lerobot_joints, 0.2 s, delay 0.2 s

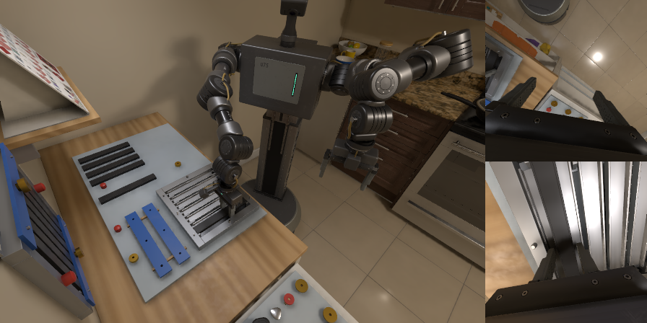R joints 92 -15 -123 43 -67 25 -2, 614 9 891, 0 0 -100, -42 -91 0, 41. L joints 133 38 -131 102 -72 30 147, 517 345 1119, 0 0 -100, 0 100 0, 110. Torso joints 758. Base. Camera 1106 262 1621, -69 -28 -66, -41 91 4
{"right_j1.pos": 91.9, "right_j2.pos": -15.2, "right_j3.pos": -122.9, "right_j4.pos": 42.9, "right_j5.pos": -67.2, "right_j6.pos": 25.3, "right_j7.pos": -2.4, "right_grip.pos": 37, "left_j1.pos": 133.1, "left_j2.pos": 38.0, "left_j3.pos": -130.7, "left_j4.pos": 102.0, "left_j5.pos": -72.2, "left_j6.pos": 29.6, "left_j7.pos": 146.7, "left_grip.pos": 100, "t1.pos": 757.6, "forward.pos": 0.0, "left.pos": 0.0, "turn_left.pos": 0.0}

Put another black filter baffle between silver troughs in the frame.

{"right_j1.pos": 92.9, "right_j2.pos": -14.7, "right_j3.pos": -122.0, "right_j4.pos": 44.3, "right_j5.pos": -67.7, "right_j6.pos": 24.9, "right_j7.pos": -2.0, "right_grip.pos": 37, "left_j1.pos": 133.1, "left_j2.pos": 38.1, "left_j3.pos": -130.7, "left_j4.pos": 102.1, "left_j5.pos": -72.2, "left_j6.pos": 29.6, "left_j7.pos": 146.7, "left_grip.pos": 100, "t1.pos": 757.7, "forward.pos": 0.2, "left.pos": 0.0, "turn_left.pos": 0.0}
